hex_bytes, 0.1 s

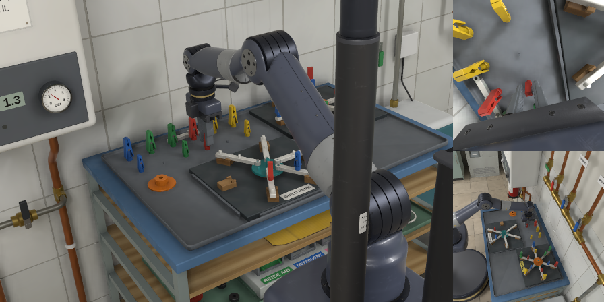R -97 735 1454, 0 100 0, 52 0 -85, 21. Base. Camera 772, -3 47 88, 100 6 0

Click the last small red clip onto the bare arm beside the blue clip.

800801807800800800FFF800800800
